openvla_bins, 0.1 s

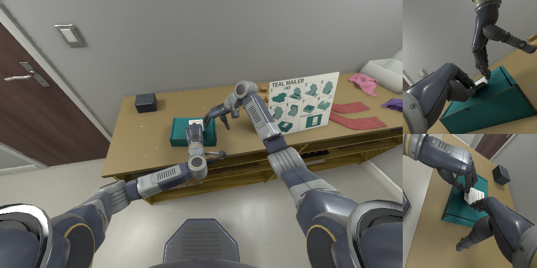R 80 -39 695, 10 65 76, -96 -13 24, 96, tips 15 -12 123, 21 105 125, 4 106 126, -13 106 121, -28 105 102. L -22 -15 677, -8 -11 99, 8 99 12, 0, tips 15 -40 124, 22 -51 126, 4 -52 125, -12 -49 121, -28 -49 109. Base. Head -1 51. Camera 1414, 0 -63 -78

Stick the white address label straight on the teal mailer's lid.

129 130 131 128 128 128 255 128 128 128 128 128 128 128 128 128 128 128 128 128 128 128 128 127 128 123 129 127 0 128 128 128 128 128 128 128 128 128 128 128 128 128 128 128 128 128 128 128 128
